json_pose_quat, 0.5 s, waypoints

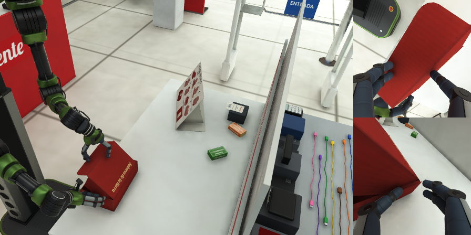R 569 -141 109, 60 60 -53, 80 -43 42, 40, tips 0 -28 145, 12 30 147, -12 29 147. L 485 11 195, 12 -9 -99, 86 51 6, 76, tips 0 46 146, 12 -47 147, -12 -47 146. Base. Camera 1097 -774 1261, -22 73 -65, 94 33 6
{"right": {"position": [0.569, -0.141, 0.109], "rotation": [0.065, -0.697, -0.528, -0.481], "gripper": 0.040, "thumb": [0.000, -0.028, 0.145], "index": [0.012, 0.030, 0.147], "middle": [-0.012, 0.029, 0.147]}, "left": {"position": [0.485, 0.011, 0.195], "rotation": [0.072, 0.497, 0.865, -0.010], "gripper": 0.076, "thumb": [0.000, 0.046, 0.146], "index": [0.012, -0.047, 0.147], "middle": [-0.012, -0.047, 0.146]}, "base": [0.000, 0.000, 0.000]}

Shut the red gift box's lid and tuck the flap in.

{"right": {"position": [0.569, -0.141, 0.103], "rotation": [0.061, -0.696, -0.531, -0.479], "gripper": 0.053, "thumb": [0.000, -0.040, 0.147], "index": [0.012, 0.031, 0.147], "middle": [-0.012, 0.030, 0.147]}, "left": {"position": [0.482, 0.000, 0.157], "rotation": [0.280, 0.345, 0.881, 0.164], "gripper": 0.075, "thumb": [0.000, 0.047, 0.146], "index": [0.012, -0.046, 0.146], "middle": [-0.012, -0.047, 0.147]}, "base": [0.001, 0.001, 0.001]}
